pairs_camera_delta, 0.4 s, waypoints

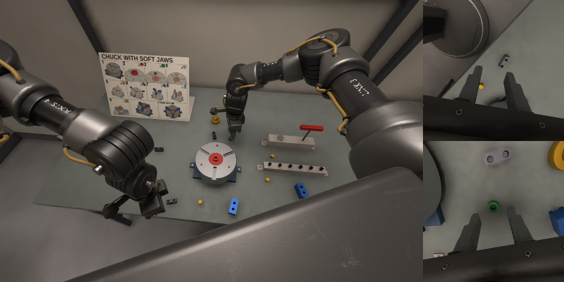R 92 -37 803, 0 57 82, -10 -82 56, 42. L -161 187 524, 0 56 83, -42 -75 51, 36. Base. Head -17 56. Camera 1511, 0 -57 -82

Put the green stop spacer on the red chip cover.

R: position x=+0 y=+21 z=+29 rotation rx=+0.5 ry=-0.5 rz=+0.3 | L: position x=+0 y=+0 z=+0 rotation rx=-0.4 ry=-0.2 rz=+0.2 | base forward=+0 left=+0 turn_left=+0.0
